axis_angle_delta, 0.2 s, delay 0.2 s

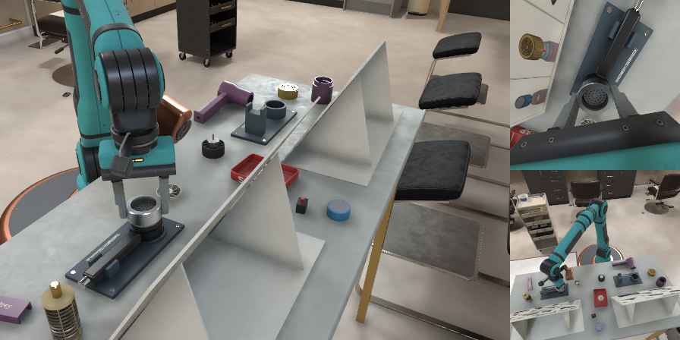R 442 -535 63, 0 0 -100, -92 -40 0, 57. Camera 726 -1110 537, -14 83 -54, 98 19 4

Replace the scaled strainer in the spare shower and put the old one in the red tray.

position: 0.0 0.0 -1.2; gripper: 4.7
